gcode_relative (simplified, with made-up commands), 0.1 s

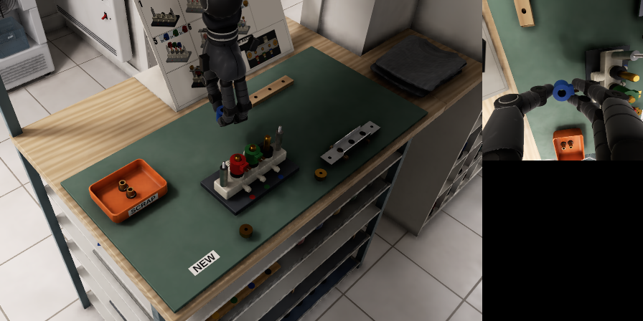R 843 -60 99, -4 0 -100, -96 28 4, 26, tips 0 -26 176, 15 26 178, -15 17 178. Base. Camera 297 534 785, 44 -54 -72, -75 -66 4

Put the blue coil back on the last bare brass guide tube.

G91 G1 X-14.0 Y0.0 Z16.2 A0.0 B0.0 C0.0 S10.5
M100 (thumb) 0.0 1.5 0.1
M100 (index) 0.0 -1.3 0.1
